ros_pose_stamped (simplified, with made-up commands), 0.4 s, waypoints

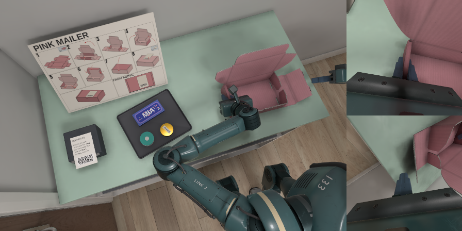R 464 -236 51, 36 49 -79, 0 85 53, 0. L 492 126 29, 68 1 -74, 1 -100 -1, 9. Base. Camera 188 422 958, 29 -7 -95, -25 -97 0
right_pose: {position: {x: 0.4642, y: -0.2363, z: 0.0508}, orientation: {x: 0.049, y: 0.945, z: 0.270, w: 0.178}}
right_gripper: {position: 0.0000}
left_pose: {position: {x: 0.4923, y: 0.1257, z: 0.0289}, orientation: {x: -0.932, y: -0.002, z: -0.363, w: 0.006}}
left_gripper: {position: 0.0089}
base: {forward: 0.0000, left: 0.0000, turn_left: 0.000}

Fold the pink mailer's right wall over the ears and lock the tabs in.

right_pose: {position: {x: 0.4667, y: -0.2210, z: 0.0201}, orientation: {x: 0.024, y: 0.971, z: 0.145, w: 0.186}}
left_pose: {position: {x: 0.4910, y: 0.1251, z: 0.0209}, orientation: {x: -0.932, y: 0.000, z: -0.363, w: 0.007}}
left_gripper: {position: 0.0000}
base: {forward: 0.0001, left: -0.0004, turn_left: 0.000}
